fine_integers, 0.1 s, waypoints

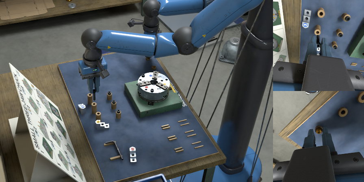R 269 -229 50, 0 0 -100, 49 87 0, 20. L 593 14 131, 0 0 -100, -100 -1 0, 12. Base. Camera 933 1249 1250, -29 -69 -66, -93 35 4
26851,-22925,4988,-8027,-30355,19,2000,59336,1449,13101,-22271,22154,-28,1210,0,0,0

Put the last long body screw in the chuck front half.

26864,-22846,4943,-8026,-30353,22,2000,51728,1119,16101,-22269,22118,-38,0,-6,-8,-1
